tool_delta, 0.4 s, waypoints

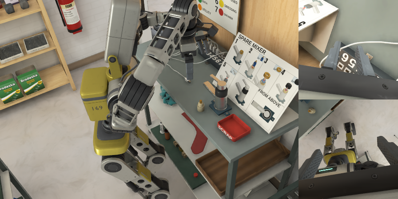R 54 625 817, 0 100 0, 5 0 -100, 110. L 191 962 1364, 23 87 -44, -56 49 67, 30. Base. Camera 1085, -8 68 73, 99 12 0

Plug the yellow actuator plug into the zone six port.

R500500500 L551519517504499575505 B500500500
